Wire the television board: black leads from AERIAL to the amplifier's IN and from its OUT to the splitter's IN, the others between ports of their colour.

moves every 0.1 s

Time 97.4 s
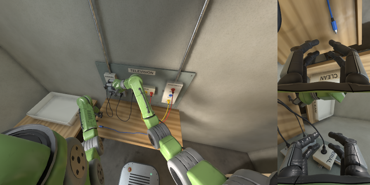C548 R448620370421553532447416508024t519480647i518520647m482520647r482480647e527622288 L410690347502600501450502414025t518520646i518480646m482480647r482520646e443633276 E509548

R514508451 L510498464497472500500
R527515448 L512498478498480500500
R537522446500499498500 L510498490498488500500
R544526446499499494500 L506498497499495500500
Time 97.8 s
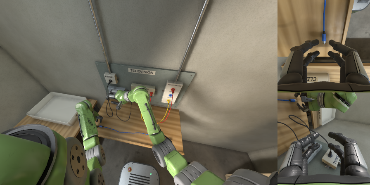C548 R457625350422553532446416507024t519480647i518520647m482520647r482480647e535635272 L414690336502600499478500402025t518520646i518480646m482480647r482520646e447635268 E509548

R547528446497500489500 L503499499
R548529449496500485500
R549528453496500482500e518510465
R551528463495503481500e515506470
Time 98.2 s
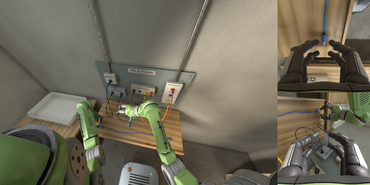C548 R476637329433568531432428511024t519480647i518520647m482520647r482480647e544641254 L414690336502600499479499402025t518520646i518480646m482480647r482520646e447635268 E509548

R553529472494507481500e513504474
R555530481493514481500e512502475
R556530485491521482500e511502476
R556529488490526483500
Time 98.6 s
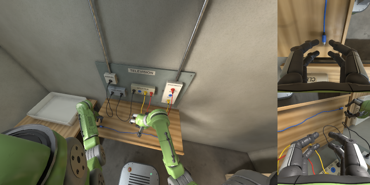C548 R499650320458585533420449531024t519480647i518520647m482520647r482480647e549643243 L414690337502600499479499402025t518520646i518480646m482480647r482520646e447635268 E509548

R556530488488528484500 L501499499500499500500
R556530488486529485500
R556530489485529486500
R557530490484529488500
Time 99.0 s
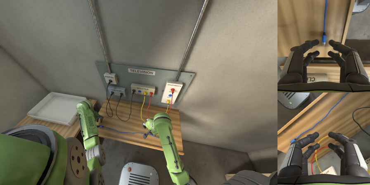C548 R522662315489596527432473569024t519480647i518520647m482520647r482480647e552642237 L414690337502600499480499402025t518520646i518480646m482480647r482520646e447635269 E509548

R557530490484528490500
R557530490486528493500
R557530490488529497500
R555530490492529500500e499498492 L500499498
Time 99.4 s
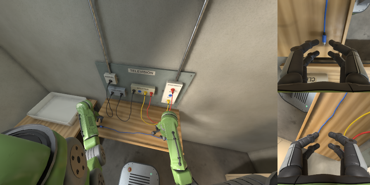C548 R546674311505600508464495593024t519480647i518520647m482520647r482480647e552640235 L414690337502600499480499402025t518520646i518480646m482480647r482520646e447635268 E509548

R550530490496529501500
R539529491498528501500
R527526494498527501500
R515520497499523501500
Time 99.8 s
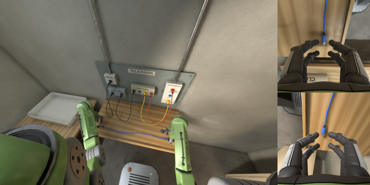C548 R562686307504600500503499600024t519480647i518520647m482520647r482480647e551641233 L414691336502600499480499402025t518520646i518480646m482480647r482520646e447635268 E509548

R506513499499517501500
R501507499500509500500
R500503499500504500500
hold
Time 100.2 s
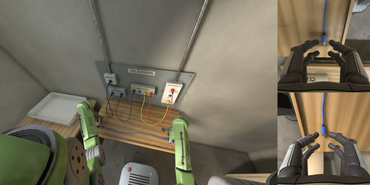C548 R563690307503600499520500598024t519480647i518520647m482520647r482480647e551641232 L414691336502600499480499402025t518520646i518480646m482480647r482520646e447635268 E509548

hold
hold
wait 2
R500500500 L500500500
R499500500
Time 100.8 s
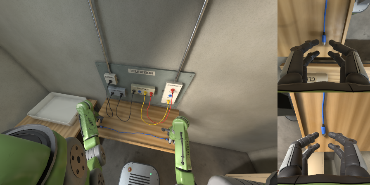C548 R563690307503600499520500598024t519480647i518520647m482520647r482480647e551641233 L414691337502600499480499402025t518520646i518480646m482480647r482520646e447635268 E509548

hold
L500499499
hold
hold
R498501499501500501500 L502500499
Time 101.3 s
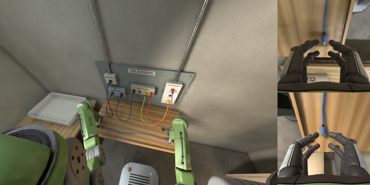C548 R563690308503600499520500598024t519480647i518520647m482520647r482480647e551641233 L414691337502600499480499402025t518520646i518480646m482480647r482520646e447635269 E509548

R495503500501499502500 L506502498
R490508500501499503500 L512506495
R486513501501499504500 L515511494501499500500
R489519500 L513517495
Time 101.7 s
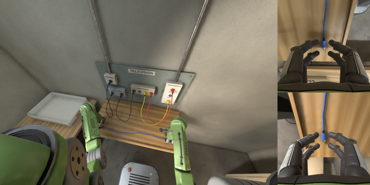C548 R558695308498600500518500598024t519480647i518520647m482520647r482480647e551642232 L419694335502600499481500402025t518520646i518480646m482480647r482520646e448636266 E509548

R494522499 L508521497
R497520500501500501500 L504521498
R498516500 L502517499
R500511499 L501510500
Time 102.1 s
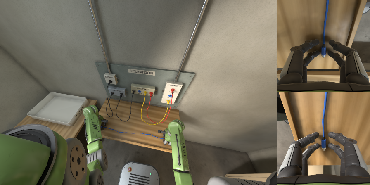C548 R557703308497600501518500598024t519480647i518520647m482520647r482480647e551643231 L420702335502600499481500402025t518520646i518480646m482480647r482520646e449638264 E509548

R500505499 L500505499
hold
hold
Lr500500501
Rt500503500i500497500m500497500r500502500 Lt500498500i500502500m500502501r500499501
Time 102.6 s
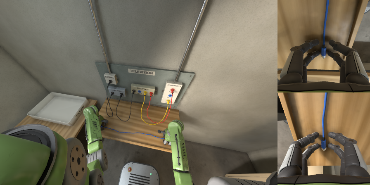C548 R557703309498600501518499598024t519480647i518520647m482520647r482480646e551643232 L420703336502600500481500402025t518520646i518480646m482480646r482520646e449639265 E509548

Rt500505500i500495500m500495500r500505500 Lt500495500i500505500m500504500r500496500
Rt500505500i500495500 Lm500505500r500496500
Rt500505500i500495500m500495500 Lt500495500i500505500m500505500r500495500
Rt500505500i500495500m500495500r500504500 Lt500495500i500505500m500505500r500496500
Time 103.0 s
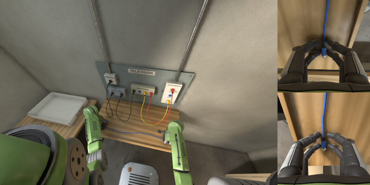C548 R557703309498600501518499598013t519486647i518515647m482517647r482483646e551643232 L420703336502600500481500402015t518515646i518485646m482483646r482516646e449639265 E509548

Rt500505500i500495500m500495500r500504500 Lt500495500i500505500m500505500r500496500
Rt500505500i500495500m500495500r500504500 Lt500495500i500505500m500505500r500495500
Rt500505500i500495500m500495500r500504500 Lt500495500i500505500m500505500
Rt500505500i500495500m500499500r500499500 Lt500495500i500505500m500500499r500501500
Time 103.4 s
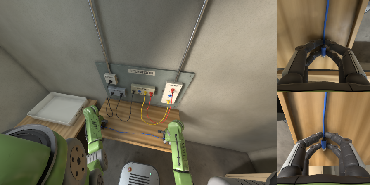C548 R557703309498600501518499598002t519492647i518510647m482514647r482486647e551643232 L420703336501600500481500402003t518509647i518490647m482486647r482514647e449639265 E509548

Rt500506500i500494500r500499500 Lt500495500i500505500r500501500
Rt500507499i500493499 Lt500494500i500506500
Rt500509496i500488495m500489496r500510497 Lt500497499i500503499m500502500r500498500
R500504498t500523487i500467481m500469484r500530485 Lt500484491i500523487m500521491r500478490
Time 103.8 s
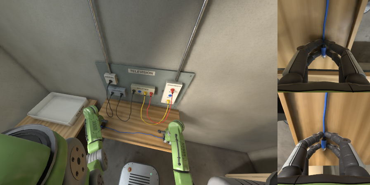C548 R557703309497600502518499598001t519493648i518510648m482513647r482485646e551643232 L420702336502600500481500402001t518508648i518491648m482485646r482515647e449639265 E509548

Rt500534475i500453463m500456468r500545469 Lt500471481i500541471m500539477r500460475
R500503498t500538471i500450456m500453462r500547463 L501502499t500463472i500550457m500547463r500452462
R500499498t500537472i500450457m500453463 L501498499t500463473i500549458m500546464r500453463
R500493498r500546464 L501492499
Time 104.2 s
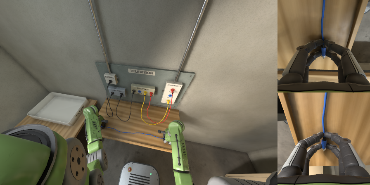C548 R557703309497600501518499598000t519494647i518509648m482512646r482488646e551643231 L420703335502600500481500402000t518507647i518491647m482488645r482512646e449639265 E509548

R501482499 L500481499
R501474499 L499474499
R501477498 L499477499
R501485499 L500485499
